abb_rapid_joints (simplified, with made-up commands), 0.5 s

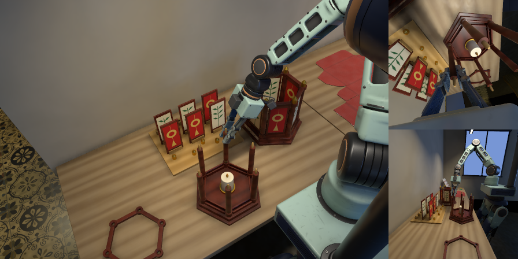R joints 48 37 53 130 -8 21 -74, 421 105 206, 10 43 -90, -98 21 -1, 18. Torso joints 431. Base. Camera -135 446 984, 61 -25 -75, -48 -87 -10
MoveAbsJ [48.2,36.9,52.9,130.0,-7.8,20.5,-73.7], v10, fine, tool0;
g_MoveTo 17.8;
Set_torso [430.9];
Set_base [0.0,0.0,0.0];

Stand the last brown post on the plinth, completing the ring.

MoveAbsJ [46.6,38.3,50.9,130.1,-8.8,18.7,-73.5], v30, fine, tool0;
g_MoveTo 10.1;
Set_base [-0.1,-0.1,0.0];
